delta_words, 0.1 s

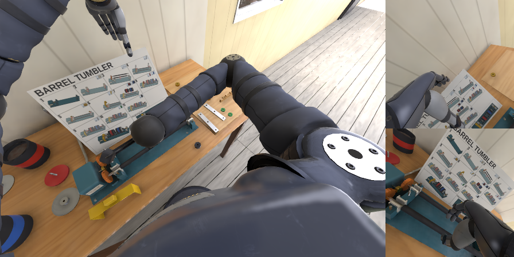R -180 446 218, -1 100 0, -65 0 76, 38, tips 15 20 124, 24 73 125, 6 73 125, -10 41 66, -21 39 60. L -215 209 449, 0 100 0, 43 0 -90, 96, tips 15 12 123, 21 -106 124, 4 -106 125, -13 -107 122, -28 -104 102. Base. Camera 1388, 0 85 52, 100 0 0

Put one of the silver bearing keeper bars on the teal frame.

R down 1 away 1 tipaway 0 open 1t500500500i500501500m500500500r500500500l500500500 L right 0 B500500500
